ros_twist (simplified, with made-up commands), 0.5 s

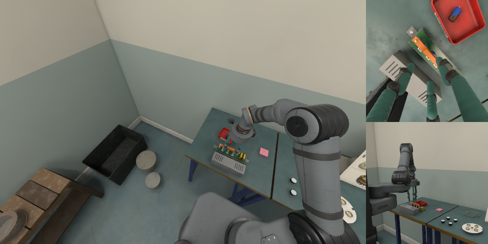R 467 128 96, 0 0 -100, 100 -1 0, 54. Camera 7 205 808, 55 30 -78, 48 -88 0

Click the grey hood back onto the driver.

twist: {linear: {x: -0.151, y: -0.032, z: -0.013}, angular: {x: 0.00, y: 0.00, z: 0.01}}
gripper: {position: 0.109}
